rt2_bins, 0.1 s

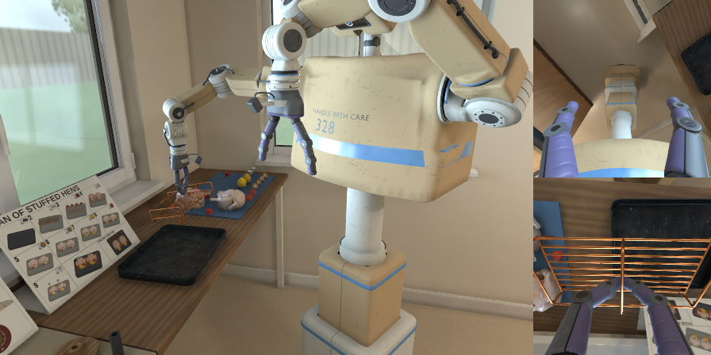R 200 -665 193, 0 1 -100, 84 55 0, 0, tips 0 -6 146, 0 4 146. L 284 -21 453, 0 0 -100, 0 -100 0, 126, tips 0 75 146, 0 -74 147. Base. Camera 785 498 659, -62 -72 -32, -75 66 -3

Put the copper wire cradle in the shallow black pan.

0 128 128 128 128 128 128 255 128 128 128 128 128 128 128 128 128 128 128 128 0 128 128 128 128 128 128 140 142 130
